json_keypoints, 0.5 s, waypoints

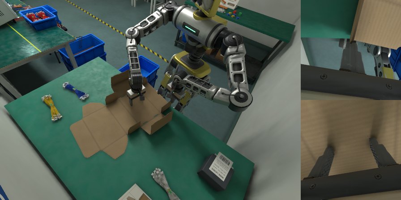R 466 -4 15, 0 0 -100, 100 0 0, 69. L 299 156 66, -1 0 -100, 0 -100 0, 0. Base. Camera 806 457 787, -44 -43 -79, -78 62 9
{"right": {"points": [466.4, -3.7, 135.0, 421.7, -3.9, 15.0, 511.1, -4.2, 15.0]}, "left": {"points": [300.0, 155.9, 186.0, 298.8, 146.3, 66.0, 298.7, 166.3, 66.0]}, "base": [0.0, 0.0, 0.000]}

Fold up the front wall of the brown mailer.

{"right": {"points": [465.7, -3.7, 123.8, 420.9, -4.0, 3.9, 510.4, -4.4, 3.8]}, "left": {"points": [361.1, 155.7, 219.8, 361.2, 146.1, 99.8, 361.0, 166.1, 99.9]}, "base": [0.0, -0.1, 0.000]}
